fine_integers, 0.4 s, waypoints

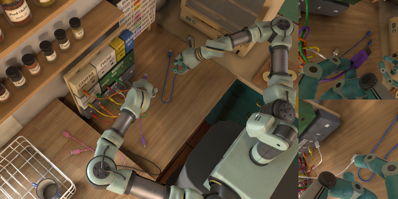R 521 -240 189, 58 28 -77, -69 -33 -64, 28, tips 0 29 102, 17 9 147, -16 9 147. L 543 -49 235, 36 -59 -72, 40 -60 69, 13, tips 0 -28 101, 8 0 144, -8 0 144. Base. Camera 148 435 1333, 27 -36 -89, -77 -64 2
52083,-24004,18945,-21192,13377,-4843,2837,0,2876,10213,1669,935,14666,-1615,935,14687,54252,-4851,23520,22897,6853,2457,1347,0,-2777,10065,842,-23,14399,-799,-49,14352,0,0,0

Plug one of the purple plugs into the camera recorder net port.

52094,-23982,18938,-21194,13376,-4842,2841,0,2866,10219,1666,915,14678,-1625,951,14688,57927,-730,27332,20960,12817,4207,1128,0,-2822,9983,-698,159,13571,666,203,13550,14,-4,-2
